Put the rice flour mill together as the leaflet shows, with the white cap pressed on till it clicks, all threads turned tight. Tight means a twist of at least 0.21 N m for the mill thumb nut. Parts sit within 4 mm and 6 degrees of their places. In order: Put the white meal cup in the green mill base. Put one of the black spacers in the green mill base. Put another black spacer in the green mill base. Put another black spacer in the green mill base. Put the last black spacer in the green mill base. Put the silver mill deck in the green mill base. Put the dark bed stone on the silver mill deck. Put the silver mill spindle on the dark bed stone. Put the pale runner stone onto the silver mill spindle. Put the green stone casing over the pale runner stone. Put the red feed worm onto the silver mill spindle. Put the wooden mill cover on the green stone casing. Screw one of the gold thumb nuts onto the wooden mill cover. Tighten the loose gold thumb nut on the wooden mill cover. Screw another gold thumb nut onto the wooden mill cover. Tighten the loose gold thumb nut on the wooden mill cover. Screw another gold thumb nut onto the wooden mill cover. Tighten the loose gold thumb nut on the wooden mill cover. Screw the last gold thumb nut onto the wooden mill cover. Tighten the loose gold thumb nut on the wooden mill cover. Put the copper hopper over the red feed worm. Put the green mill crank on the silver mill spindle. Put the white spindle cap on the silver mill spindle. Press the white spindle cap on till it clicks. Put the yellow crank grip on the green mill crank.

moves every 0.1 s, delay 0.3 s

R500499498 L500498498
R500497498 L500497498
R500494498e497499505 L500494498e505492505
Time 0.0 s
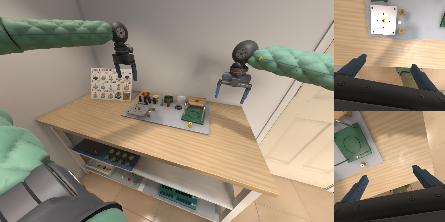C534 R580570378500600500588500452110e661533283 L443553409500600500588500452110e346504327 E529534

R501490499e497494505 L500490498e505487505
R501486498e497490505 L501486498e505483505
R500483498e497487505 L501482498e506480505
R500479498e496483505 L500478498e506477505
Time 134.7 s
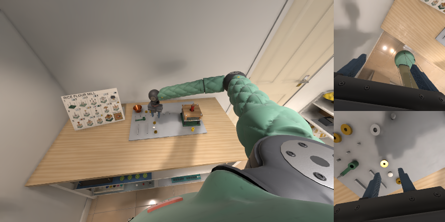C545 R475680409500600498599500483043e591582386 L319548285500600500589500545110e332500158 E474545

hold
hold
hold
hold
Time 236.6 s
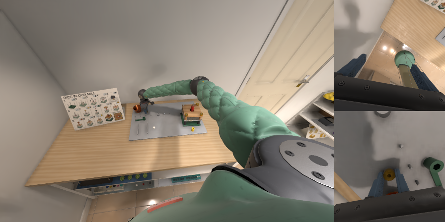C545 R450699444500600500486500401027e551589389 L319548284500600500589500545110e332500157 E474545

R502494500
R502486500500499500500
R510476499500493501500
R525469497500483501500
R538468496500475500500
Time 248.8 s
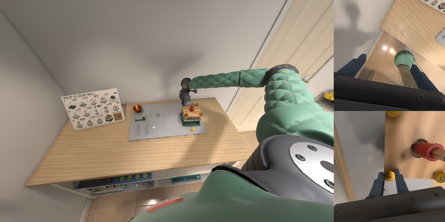C545 R537668436500600500515500401025e634564368 L318548285500600500589500545110e331500158 E474545

R501499499500554500500
R501499499500555500500e494503504
R501499499500555500500
R500499499500555500500
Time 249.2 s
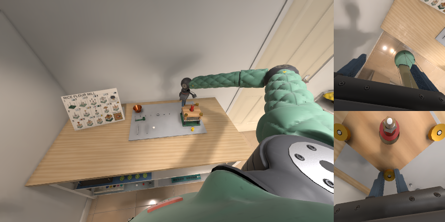C545 R537667436500600500437500422025e634565368 L318548285500600500589500545110e331500158 E474545

R500499499500555500500e493502505
R500499499500555500500
R500499499500556500500
R500499499500555500500
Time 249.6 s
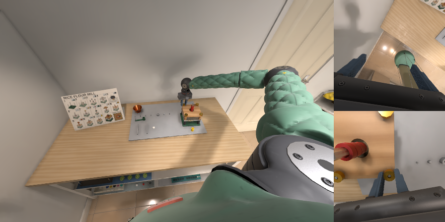C545 R537667436500600500400500494025e634565368 L318548285500600500589500545110e331500158 E474545

R500499499500555500500e494502504
R500499499500554500500
R500499499500554500500
R501499499500555500500e494504504
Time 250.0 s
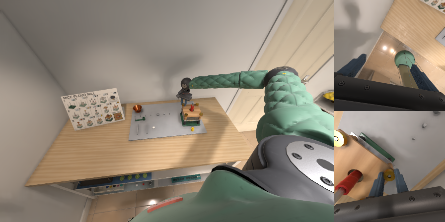C545 R537667436500600500430500571025e634566367 L318548285500600500589500545110e330500158 E474545

R501499499500552500500
R500499499500531500500
R500499499500511500500
hold
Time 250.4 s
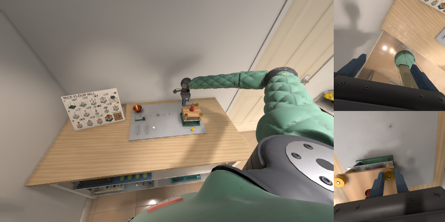C545 R537668436500600500503500600025e634567367 L318548285500600500589500545110e331500158 E474545

hold
R501499499500500500510
hold
hold
hold
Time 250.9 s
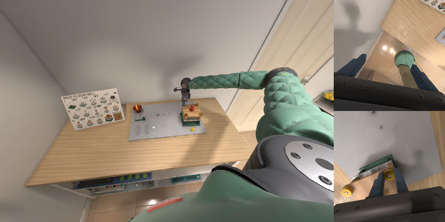C545 R537668436500600500513500599025e634567367 L318548285500600500589500545110e330500158 E474545

R501498499500496500500
R501498499500478500500
R500499499500459501500e493500505
R500499499500450500500
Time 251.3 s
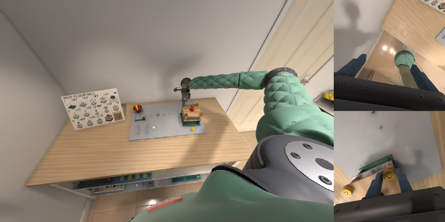C545 R537668436500600500512500599035e634567367 L318548285500600500589500545110e331500158 E474545

R501498499501448500500
R501499499500448500500e495498504
R501499499500449500500
R500498499500448500500
